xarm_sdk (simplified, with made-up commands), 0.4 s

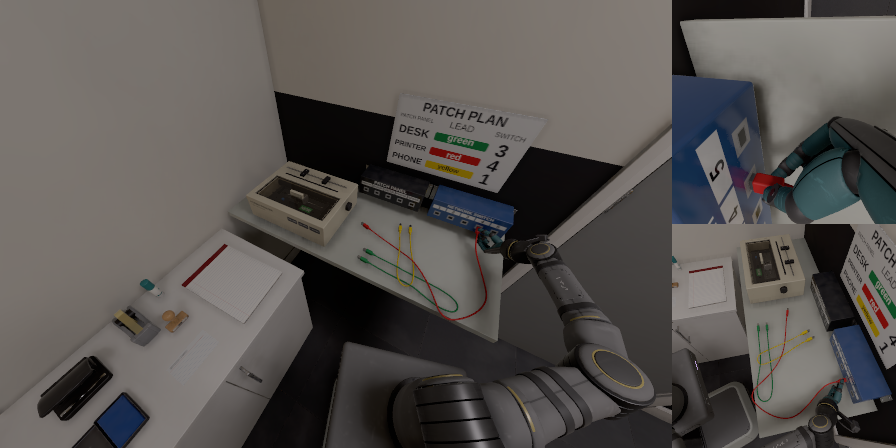R 629 -219 75, 88 47 -1, -5 7 -100, 0, tips 12 31 103, 13 49 105, 5 38 53. Base. Camera 14 175 694, 65 14 -74, 21 -98 0
arm.set_servo_cartesian([629.0, -219.3, 74.9, -90.7, 4.8, -62.2])
arm.set_gripper_position(0)
arm.move_thumb(12.0, 31.3, 103.0)
arm.move_index(13.3, 48.6, 105.3)
arm.move_middle(5.4, 37.9, 53.1)
base.move(0.0, 0.0, 0.0)

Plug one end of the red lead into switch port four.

arm.set_servo_cartesian([638.4, -222.1, 76.6, -90.5, 4.7, -62.5])
arm.move_thumb(20.7, 64.4, 81.9)
arm.move_index(22.3, 12.5, 81.3)
arm.move_middle(5.4, 37.9, 53.3)
base.move(0.1, 0.0, 0.0)
